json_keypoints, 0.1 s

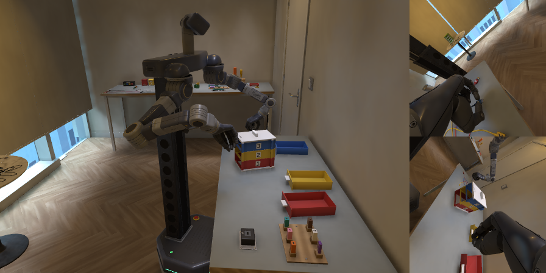R 359 -307 1093, 42 13 -90, -4 99 13, 0, tips 15 42 124, 21 51 126, 5 50 125, -12 51 122, -28 53 109. L 264 438 894, -2 -3 -100, 94 34 -3, 1, tips 17 -34 107, 20 -55 108, 6 -45 63, -10 -42 56, -21 -40 51. Base. Camera 724 -1329 1570, -39 84 -36, 91 41 -4
{"right": {"points": [308.8, -323.4, 1200.4, 359.2, -317.2, 1091.3, 358.4, -297.4, 1093.8], "thumb": [14.7, 41.7, 123.7], "index": [21.5, 51.4, 125.7], "middle": [4.6, 49.6, 125.1], "ring": [-12.3, 51.2, 121.9], "little": [-28.0, 53.2, 108.9]}, "left": {"points": [266.5, 442.0, 1013.7, 273.8, 441.8, 893.5, 254.3, 434.7, 894.1], "thumb": [17.4, -34.0, 106.6], "index": [20.2, -55.0, 108.1], "middle": [6.4, -44.5, 63.3], "ring": [-10.2, -41.7, 56.4], "little": [-21.2, -40.3, 51.5]}, "base": [0.0, 0.0, 0.000]}

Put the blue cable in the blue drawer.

{"right": {"points": [308.8, -323.5, 1200.6, 359.2, -317.3, 1091.4, 358.3, -297.5, 1094.0], "thumb": [15.6, 44.3, 122.9], "index": [20.7, 48.1, 124.5], "middle": [4.6, 48.9, 124.7], "ring": [-12.3, 51.3, 121.9], "little": [-27.9, 54.0, 108.9]}, "left": {"points": [269.7, 442.5, 1039.0, 273.4, 439.6, 918.7, 255.8, 430.1, 920.0], "thumb": [18.1, -41.3, 102.7], "index": [20.6, -47.5, 103.8], "middle": [6.4, -45.2, 62.5], "ring": [-10.0, -43.2, 55.8], "little": [-21.0, -41.0, 51.7]}, "base": [0.0, -0.1, 0.000]}
